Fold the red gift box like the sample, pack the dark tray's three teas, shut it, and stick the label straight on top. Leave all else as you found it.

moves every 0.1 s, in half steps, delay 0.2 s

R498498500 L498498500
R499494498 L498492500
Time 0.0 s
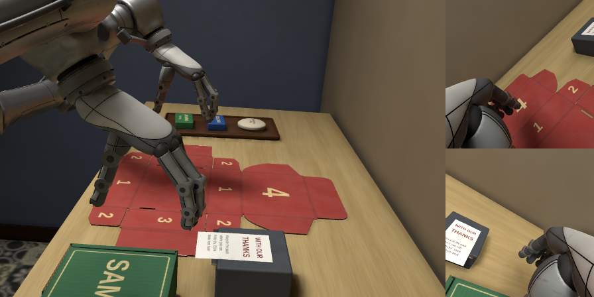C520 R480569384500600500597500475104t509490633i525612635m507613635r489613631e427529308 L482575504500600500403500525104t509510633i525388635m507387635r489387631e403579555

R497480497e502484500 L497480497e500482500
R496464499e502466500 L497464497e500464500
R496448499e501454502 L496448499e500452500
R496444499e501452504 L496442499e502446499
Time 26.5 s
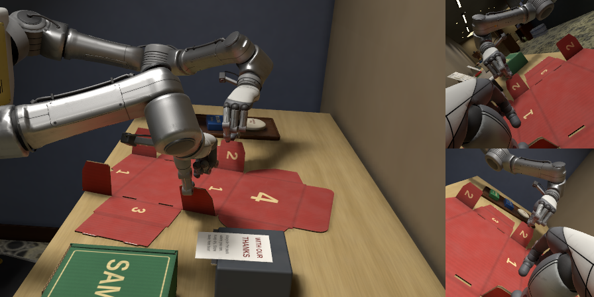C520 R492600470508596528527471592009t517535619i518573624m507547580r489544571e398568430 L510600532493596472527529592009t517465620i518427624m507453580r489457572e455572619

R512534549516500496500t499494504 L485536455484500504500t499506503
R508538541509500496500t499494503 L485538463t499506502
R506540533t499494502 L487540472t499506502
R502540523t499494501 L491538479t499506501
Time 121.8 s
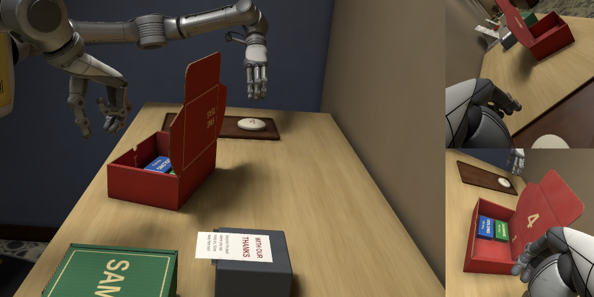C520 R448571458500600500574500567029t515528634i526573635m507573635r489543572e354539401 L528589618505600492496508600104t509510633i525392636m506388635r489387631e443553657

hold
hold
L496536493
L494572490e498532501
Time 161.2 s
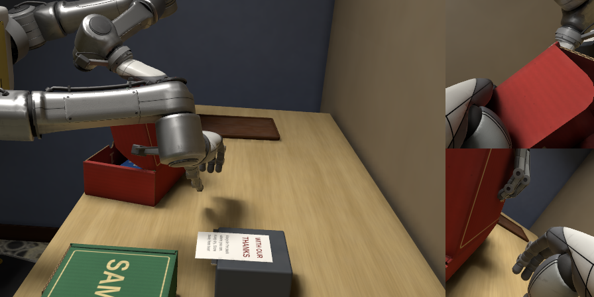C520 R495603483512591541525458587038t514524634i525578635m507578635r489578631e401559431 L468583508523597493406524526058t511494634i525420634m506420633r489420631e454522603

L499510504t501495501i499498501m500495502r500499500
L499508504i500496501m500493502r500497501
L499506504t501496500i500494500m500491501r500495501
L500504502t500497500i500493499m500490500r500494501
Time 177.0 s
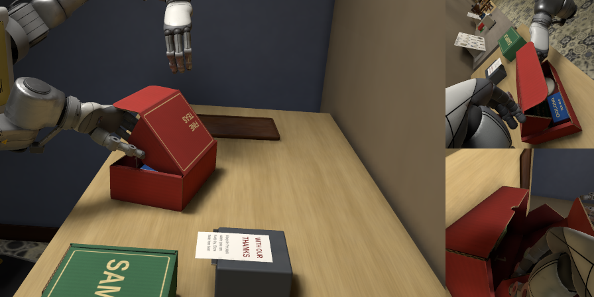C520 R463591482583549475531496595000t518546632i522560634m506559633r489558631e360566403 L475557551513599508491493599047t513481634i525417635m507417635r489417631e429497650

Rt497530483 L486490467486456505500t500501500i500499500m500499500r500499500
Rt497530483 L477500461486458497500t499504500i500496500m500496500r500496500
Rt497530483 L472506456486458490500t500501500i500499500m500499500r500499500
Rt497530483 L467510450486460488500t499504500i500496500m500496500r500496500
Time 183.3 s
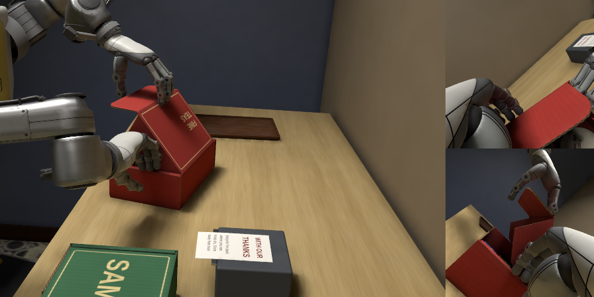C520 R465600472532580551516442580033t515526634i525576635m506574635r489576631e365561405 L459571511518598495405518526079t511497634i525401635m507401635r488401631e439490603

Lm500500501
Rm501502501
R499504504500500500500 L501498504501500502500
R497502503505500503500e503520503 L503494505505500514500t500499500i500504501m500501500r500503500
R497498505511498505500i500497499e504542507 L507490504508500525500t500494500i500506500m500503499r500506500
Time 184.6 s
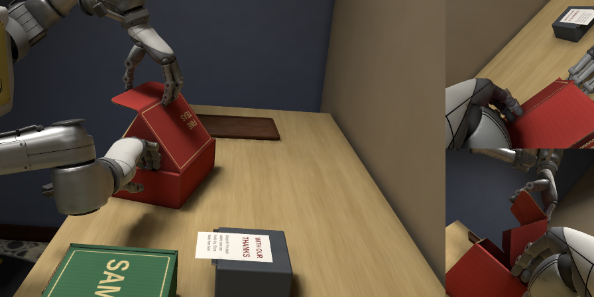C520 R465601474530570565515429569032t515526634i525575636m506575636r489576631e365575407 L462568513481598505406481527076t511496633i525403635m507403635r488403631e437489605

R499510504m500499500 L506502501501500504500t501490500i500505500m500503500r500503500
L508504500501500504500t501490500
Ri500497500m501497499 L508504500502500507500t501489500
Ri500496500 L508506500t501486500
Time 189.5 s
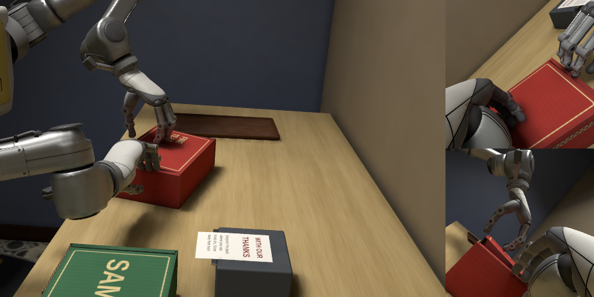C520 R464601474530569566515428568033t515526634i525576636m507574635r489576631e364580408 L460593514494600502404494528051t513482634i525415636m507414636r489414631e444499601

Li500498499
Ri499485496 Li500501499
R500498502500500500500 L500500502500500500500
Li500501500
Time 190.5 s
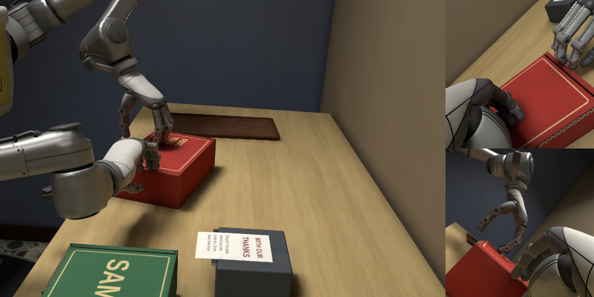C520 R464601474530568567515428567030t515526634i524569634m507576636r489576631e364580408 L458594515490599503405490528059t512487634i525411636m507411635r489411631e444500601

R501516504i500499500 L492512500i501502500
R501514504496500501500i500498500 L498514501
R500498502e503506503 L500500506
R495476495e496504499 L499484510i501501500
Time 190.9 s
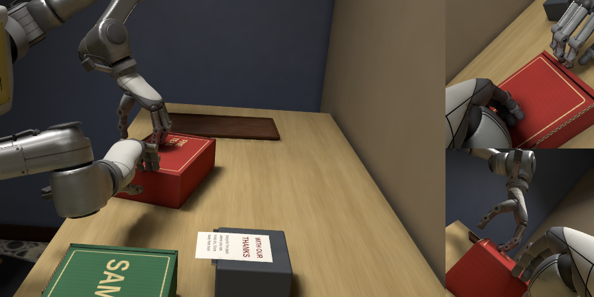C520 R464601473530570565515429569032t515526634i524573635m507575635r489576631e364580409 L457595514488599503405488528059t512487634i524411636m507411635r489411631e445500600

R490450483i500497500e491500496 L503460513501504502500
R484426473i500502500 L506436516500508500500
R485422469494498499500i500504500 L512442519500518500500i499499500
R492426467491496496500 L522464520502528500500
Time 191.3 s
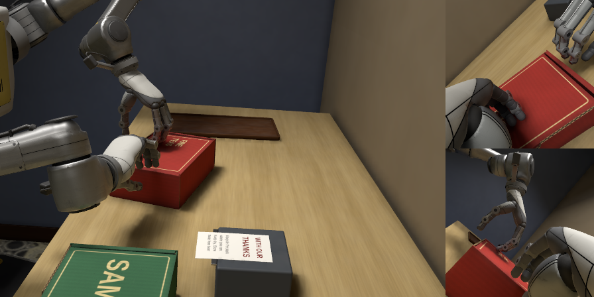C520 R464597471529570565515430570030t515526634i525571635m507575635r489576631e363581408 L458593516488599503405487528058t512487634i525413635m507411635r489411631e443498602

R504450468485492492500 L530486520504534501500
R512476470476488488500i500501500 L530494520503536503500
R515492475470484486500 L530494520501538502500e502508533
R515496475469484484500 L529492522502540500500
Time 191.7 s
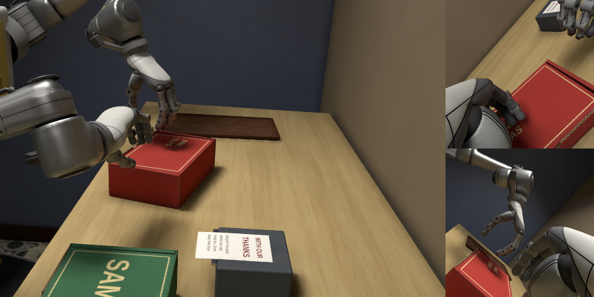C520 R462583464530573561511434574032t515526634i525574635m507575635r489576631e363573406 L462584520489599507412487545059t512487634i524412635m507411635r489411631e442495611

R512496476469484484500 L528492520502540500500
R512498476469484484500m500501500 L528494520504538501500
R514498477469484486500 L530494520502538500500
R515498475469484486500e532468512 L529494522501538502500
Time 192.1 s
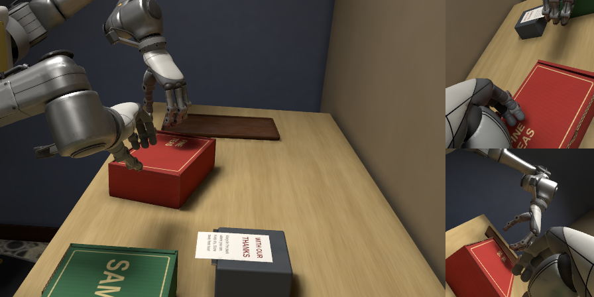C520 R466583457532581548495450587032t515526634i525575635m507575635r489576631e369568408 L468583523490599512428484567059t512487634i524412635m507411635r489411631e442497618

R513496474469484484500 L528494521503538503500
R513496474467484483500t500499500i500501500r500501500 L528492520504540501500
R512498476469484486500 L528494520502540500500
R512498476469484486500 L528494520502540500500
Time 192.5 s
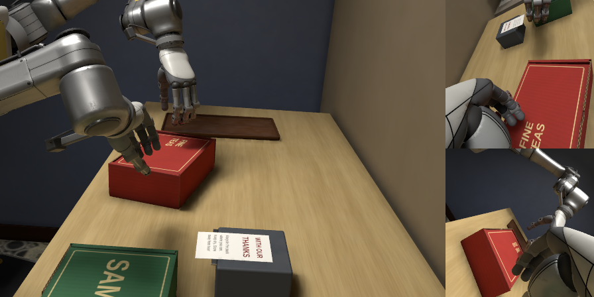C520 R469583451537586534480472594033t515526634i525575635m507576635r489576631e374562410 L474582528492598517449482584059t512487634i524412635m507411635r489411631e443500623

R512498476469484484500 L528494521504538501500
R512500476467484483500 L528494521504538501500
R512500476469484484500 L528494520504540501500
R512500476469484484500 L528494520504540501500e515530489
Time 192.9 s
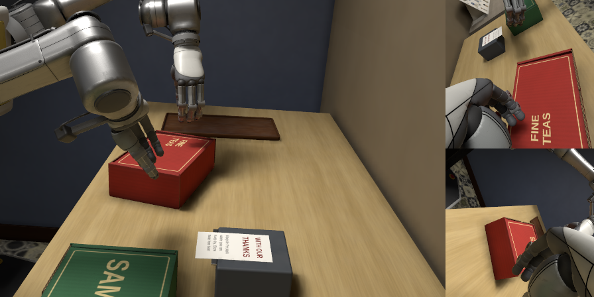C520 R472583445544588519467496594034t514525634i525576635m507576635r489577631e378558411 L481581531496598520475480595059t512487634i524412635m507411635r489411631e445505625

R513500474469484484500 L530494520502540500500e514526487
R513498474469484486500m500501500 L528494520502538500500
R511498474469484486500 L528494521504538501500
R512500476469484484500 L526494519504538501500
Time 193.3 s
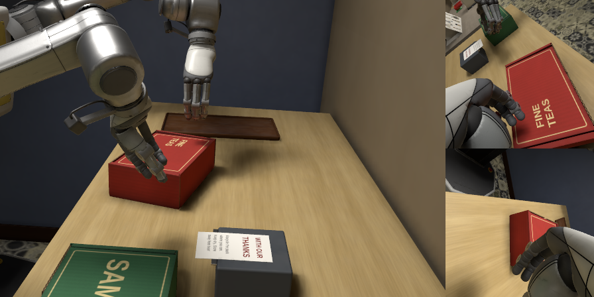C520 R476584439552585506457521588034t514525634i525576635m507576635r489577631e380555412 L487580535502597522503478597059t512487634i524412635m507411635r489411631e448511625

R511500474469484484500 L517496515504526501500
R511500474469484484500t500499500i500501500r500501500 L507498506502512500500
R511502474469484484500e497490497
R511502474469484484500e497494497 Le502502492
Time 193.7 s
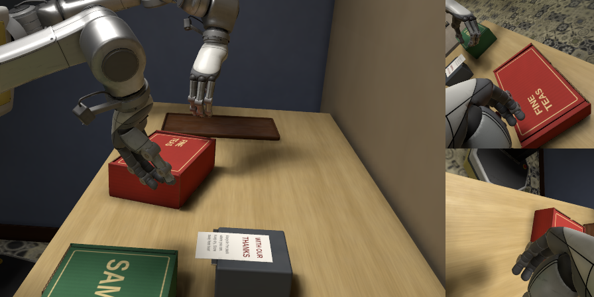C520 R479584433562579495451544575035t514525634i525576635m507577635r489577631e380553412 L493579539506597523526476593059t512487634i524412635m507411635r489411631e450516622

R511500472469484484500
R513500474469484484500
R511504472469484484500
R511502472469484484500
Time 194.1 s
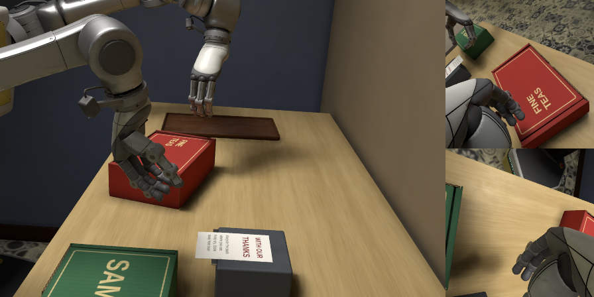C520 R482584426571569486449564557036t514525634i525577635m507577635r489578631e378552411 L493579539507597523528476593059t512487634i524412635m507411635r489411631e450515621

R511502472469484484500
R511502474469484484500t500499500
R511502472469484484500
R513502472469484484500
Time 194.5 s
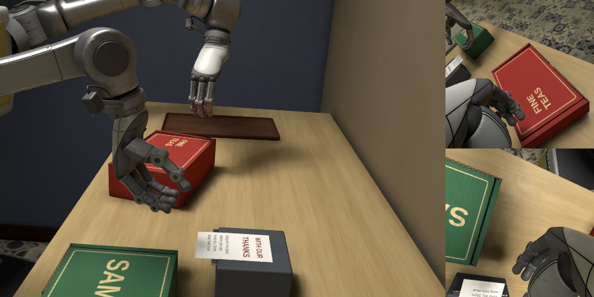C520 R486584420580556481452580535036t514525634i525577635m507577635r489578631e376553410 L493579539507597524528476593059t512487634i524412635m507411635r489411631e450516621

R514502470469484484500
R511500472471484482500
R507502481480490489500
R501500494
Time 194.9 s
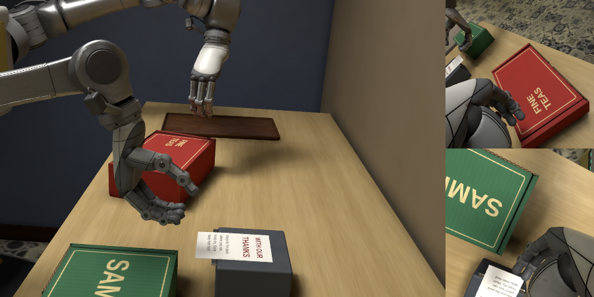C520 R489584414588543481459590510037t514524634i525577635m507577635r489578631e373555408 L493579539507597524528476593059t512487634i524412635m507411635r489411631e450516621

hold
hold
hold
hold
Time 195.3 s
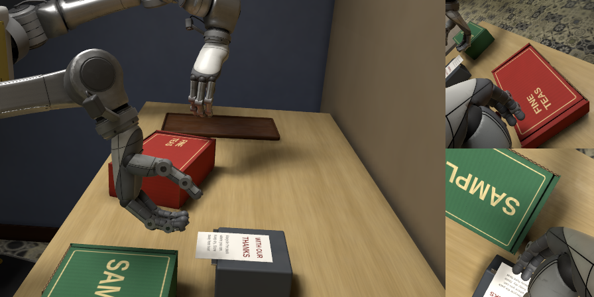C520 R490585411591536481463593501037t514524634i525577635m507577635r489578631e371556407 L493579539507597524528476593059t512487634i524412635m507411635r489411631e450516621

L498498501
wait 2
R501518502t500501500 L498498501
R505540503m500499500r500499500
R509554504498498500500t500503500i500499500 L498498501
R509552504t500508499i500497500m500498500r500498500
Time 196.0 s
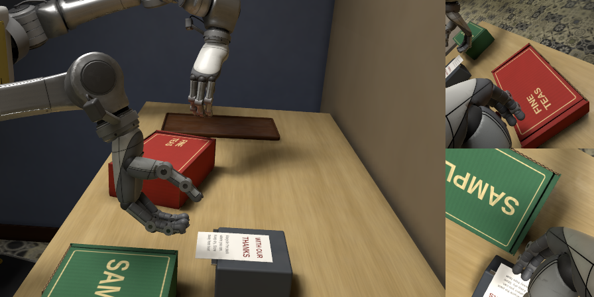C520 R491587411591537481463593501036t514524634i525577635m507577635r489578631e371557407 L493579539507597524528476593059t512487634i524412635m507411635r489411631e450516621

R511540505t500502500i500498500r500498500
R516526504t500501500r500496500
R522514504t500505499i500498500m500498500r500497500
R522508502t500501500m500497500
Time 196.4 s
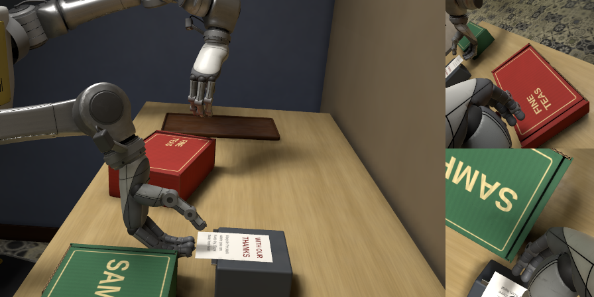C520 R494597412591536482463593500030t515529634i525575635m507575635r489575631e373562409 L493579539507597524528476593059t512487634i524412635m507411635r489411631e450516621

R516502502t500501500i500499500m500499500
Rt500504500i500497500m500499500
Rt500498500i500501500m500501500
Rt500502500i500499500m500498500r500496500
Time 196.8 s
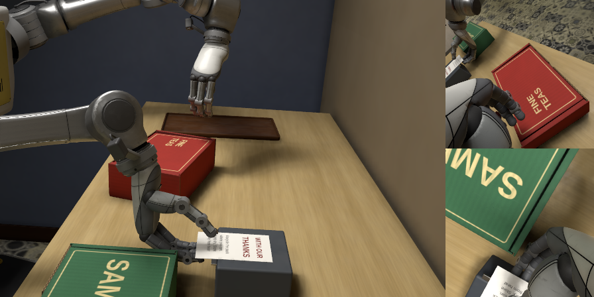C520 R498599412591536482463593500026t515531634i525573635m507573635r489573631e376564411 L493579539507597524528476593059t512487634i524412635m507411635r489411631e450516621

R498498501t500499500m500499500r500499500
Rt500502500i500496500m500496500r500496500
Rt500502500m500495500r500495500
Ri500496500
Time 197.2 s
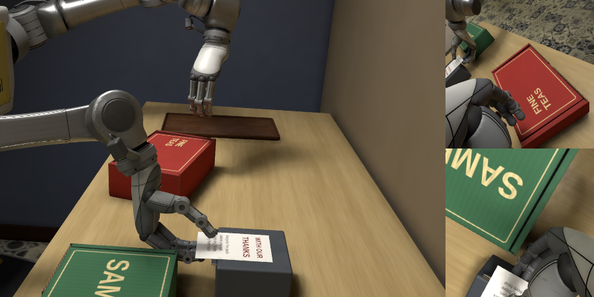C520 R498599412591536482463593500023t516532634i525572635m507572635r489571631e376564411 L493579539507597524528476593059t512487634i524412635m507411635r489411631e450516621

Rt500502500i500496500m500495500r500495500
Rt500502500i500496500m500495500r500495500
Ri500496500m500495500r500495500
Rt500503501i500496500m500495500r500495500
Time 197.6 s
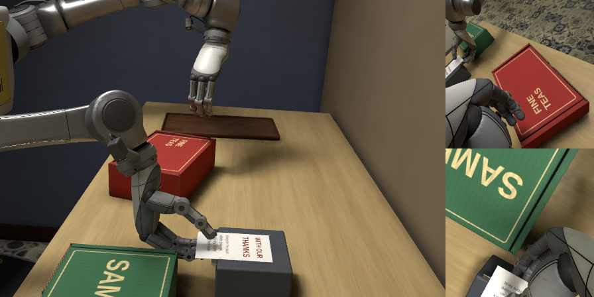C520 R498599412591536482463593500015t516534634i525566635m507565635r489564631e376564411 L493579539507597524528476593059t512487634i524412635m507411635r489411631e450516621

Ri500496500m500495500r500495500
Rt501504500i500496500m500495500r500495500
Rt501505500i500496500m500495500
Rt501505500i500495500
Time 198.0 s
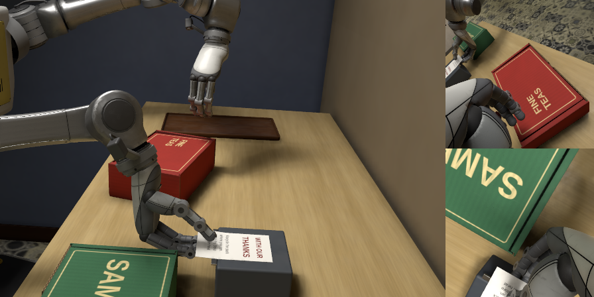C520 R498599412591536482463593500006t516537635i525561635m507559635r489558631e376564411 L493579539507597524528476593059t512487634i524412635m507411635r489411631e450516621

Rt501505500i500495500
Rt500502499i500500499r500498500
Rt500506498i499499499m500497499r500496500
Rt501510496i499497498m500496498
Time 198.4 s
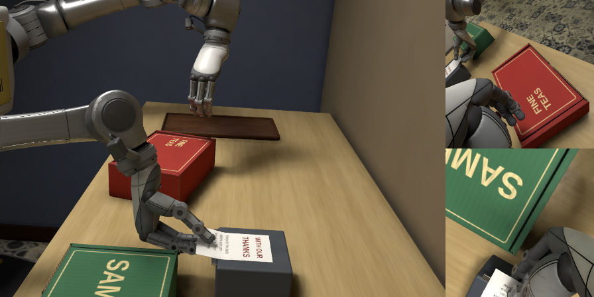C520 R498599412591536482463593500000t517542635i525556636m507556636r489555631e376564411 L493579539507597524528476593059t512487634i524412635m507411635r489411631e450516621

Rt501511496i499495498
Rt501511496i499495498m499495497
Rt501510497
Rt500510497
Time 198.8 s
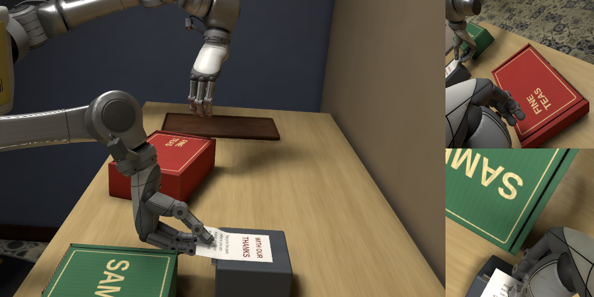C520 R498599412591536482463593500000t517543634i524556635m507555636r489553632e376564411 L493579539507597524528476593059t512487634i524412635m507411635r489411631e450516621

Rt500510497
Rt500510497
R500494502t500510497r500498499
R498484501t500510497
R493470502500502498500t500510497
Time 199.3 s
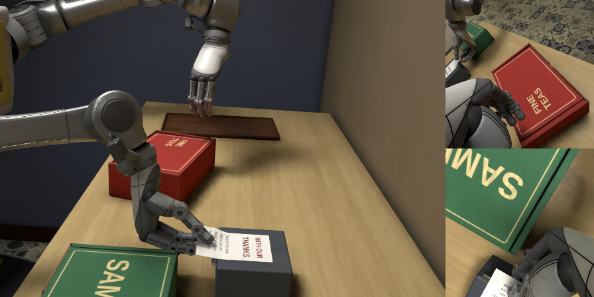C520 R498599412591536482463593500000t517543634i524556635m506555635r489553632e376564411 L493579539507597524528476593059t512487634i524412635m507411635r489411631e450516621

R488456514t500509497m500492497r500499500
R483448527501500496500t500508497
R479438548500500494500t500509496m500495497
R476432568500502492500t500509496
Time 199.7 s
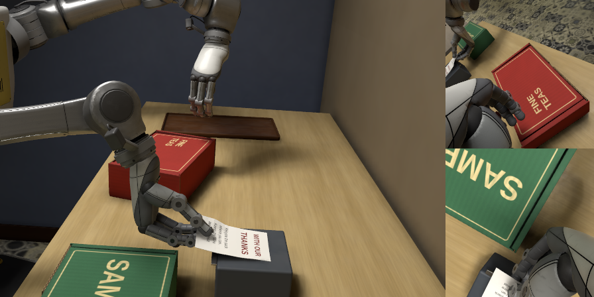C520 R497594413592536481464593500000t517544634i524557635m507555635r489551631e376562410 L493579539507597524528476593059t512487634i524412635m507411635r489411631e450516621

R472438586500502492500t500510497m499496498
R470456593500504494500t499509497
R468476601499506496500t499510497
R466490607501508496500t499509497
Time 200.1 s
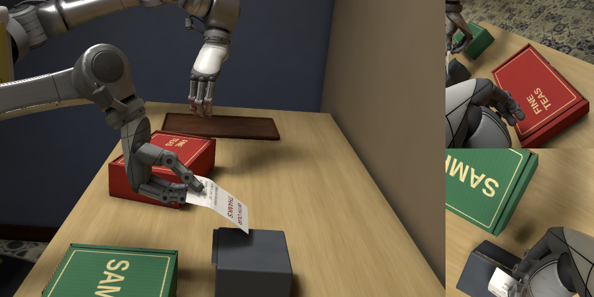C520 R492582425593531481469595500000t517543634i524557635m507554635r489551631e374558409 L493579539507597524528476593059t512487634i524412635m507411635r489411631e450516621

R466498609500510498500t499509497
R467502613500510498500t499509497
R467502613500510498500t499510497
R465502613500510500500t499509497
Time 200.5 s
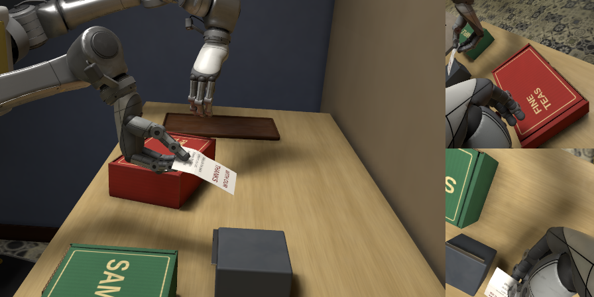C520 R485578446593528475471596502000t517543634i524557635m506554635r489551631e379559412 L493579539507597524528476593059t512487634i524412635m507411635r489411631e450516621

R465502611498510500500t499509497i500496499
R465502613499510498500t499509497
R465502613500510498500t499509497e562478557
R465500613500510498500t498509496m500495497e561444559
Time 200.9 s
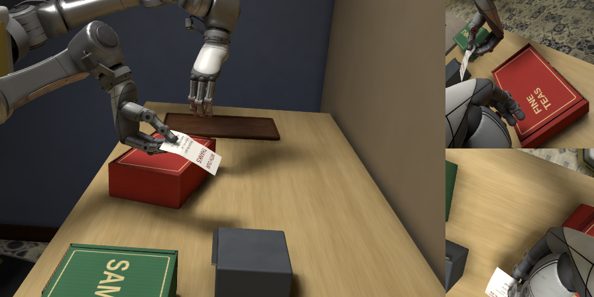C520 R478579468591527468473596503000t517543634i524557635m506555635r489551631e391560421 L493579539507597524528476593059t512487634i524412635m507411635r489411631e450516621

R465500611500510498500t498509496e562420565
R466502609500510500500t498510497e559414575
R468506599500508502500t498510497e551422575
R472514586501506502500t498510497e541436574
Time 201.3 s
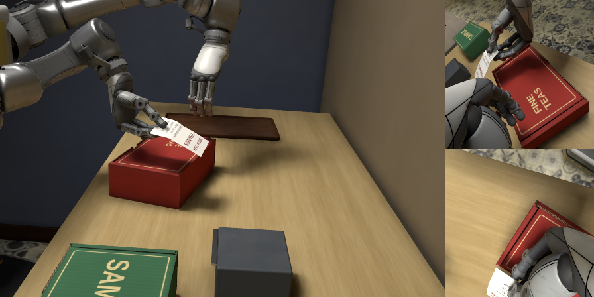C520 R471579491589525462475597505000t517543634i525556635m507554635r489551631e404551434 L493579539507597524528476593059t512487634i524412635m507411635r489411631e450515621

R478532554503504505500t498510497e524462550
R485548527504502509500t498510497e514500526
R490548508508502518500t498510497e505518505
R493538502510500527500t498509497e501522496
